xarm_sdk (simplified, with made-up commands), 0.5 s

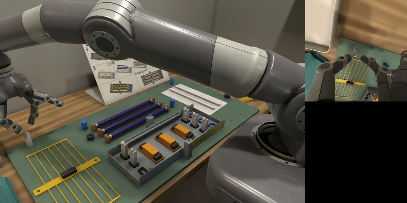R 735 321 108, 1 -7 -100, 20 -98 7, 26, tips 0 -26 176, 30 125 157, 0 23 178, -30 125 157. Base. Camera -7 495 565, 59 -63 -50, -72 -69 1
arm.set_servo_cartesian([735.3, 320.7, 108.5, 175.9, 0.1, 11.6])
arm.set_gripper_position(143)
arm.move_thumb(0.0, -25.7, 176.1)
arm.move_index(30.3, 124.5, 156.9)
arm.move_middle(0.0, 23.2, 178.3)
arm.move_ring(-30.3, 124.6, 156.9)
base.move(0.0, 0.0, 0.0)

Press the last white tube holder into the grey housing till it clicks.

arm.set_servo_cartesian([734.8, 321.8, 97.2, 176.0, 0.0, 11.7])
arm.set_gripper_position(145)
arm.move_thumb(0.0, -26.2, 176.0)
arm.move_index(30.3, 124.6, 156.8)
arm.move_middle(0.0, 23.4, 178.2)
arm.move_ring(-30.3, 124.6, 156.8)
base.move(0.2, 0.0, 0.0)
